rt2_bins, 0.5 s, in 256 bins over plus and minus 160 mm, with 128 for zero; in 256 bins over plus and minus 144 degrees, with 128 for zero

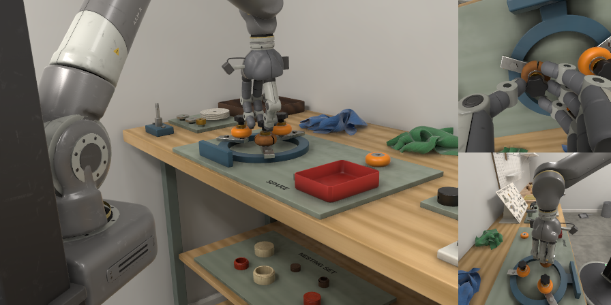R 680 -70 106, 0 0 -100, 74 67 0, 29, tips 0 -24 175, 30 18 177, 0 27 179, -30 18 177. Base. Camera -459 -531 390, 86 43 -28, 43 -90 -6

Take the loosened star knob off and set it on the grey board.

0 130 127 129 128 128 178 232 128 128 128 128 128 128 128 128 128 128 128 128 128 128 128
